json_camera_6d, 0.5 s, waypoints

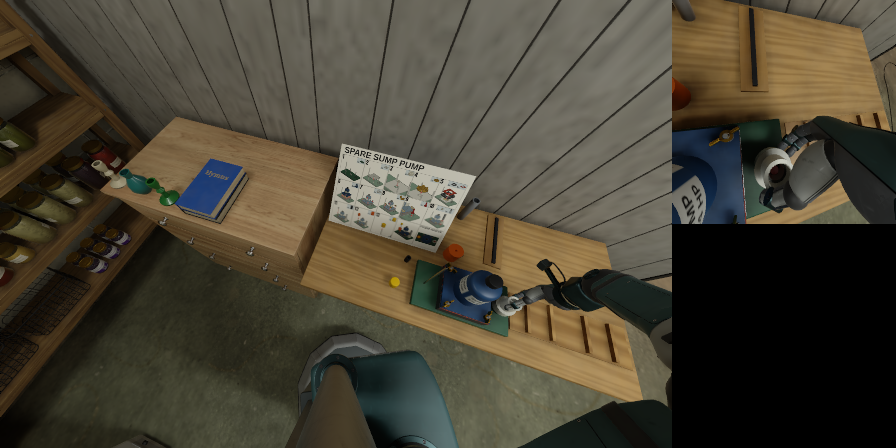R 528 239 670, -55 57 61, 75 2 66, 58, tips 14 10 124, 25 83 126, 6 85 125. Base. Head 83 62. Camera 1635, 0 -47 -88
{"arm": {"position": [0.528, 0.239, 0.670], "rotation": [-0.363, -0.824, 0.436, 0.749, 0.020, 0.662], "gripper": 0.058, "thumb": [0.014, 0.010, 0.124], "index": [0.025, 0.083, 0.126], "middle": [0.006, 0.085, 0.125]}, "base": [0.000, 0.000, 0.000], "head": [1.451, 1.081]}

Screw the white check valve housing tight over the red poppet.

{"arm": {"position": [0.528, 0.245, 0.667], "rotation": [0.588, -0.712, 0.384, 0.644, 0.699, 0.311], "gripper": 0.043, "thumb": [0.018, 0.038, 0.120], "index": [0.023, 0.070, 0.124], "middle": [0.006, 0.069, 0.122]}, "base": [0.000, 0.000, 0.000], "head": [1.450, 1.081]}
